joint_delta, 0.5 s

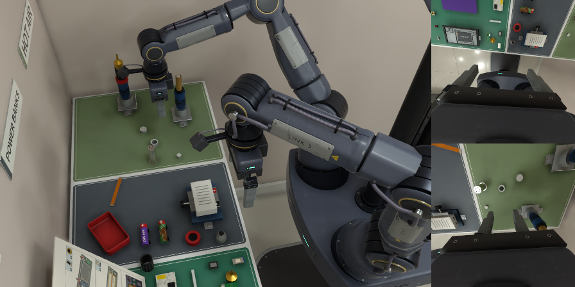R joints 39 31 39 78 -40 78 5, 501 -379 157, 0 0 -100, 0 -100 0, 42. L joints -31 16 11 83 -18 95 42, 373 56 335, 0 0 -100, 0 -100 0, 110. Torso joints 509. Base. Camera 538 574 1059, -14 -65 -75, -98 21 0

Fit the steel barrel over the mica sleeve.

R400604472488447452611500 L500499500501500500501500 B500500500
